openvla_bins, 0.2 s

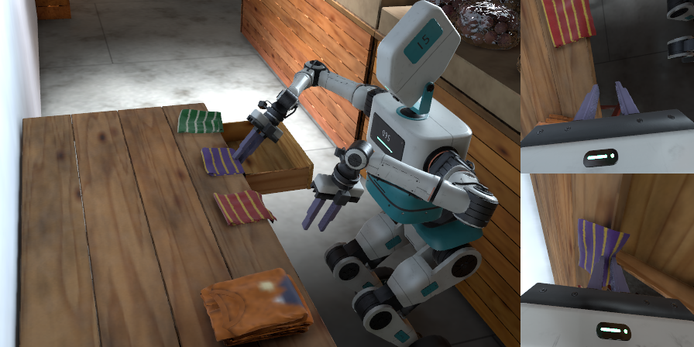R -73 -54 2062, -64 77 3, 63 51 59, 14. L 147 140 1640, -38 72 58, 89 12 43, 40. Base. Camera 1864, 6 -84 -53

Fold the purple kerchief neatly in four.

125 125 125 127 128 128 15 128 128 128 128 128 128 80 128 128 128
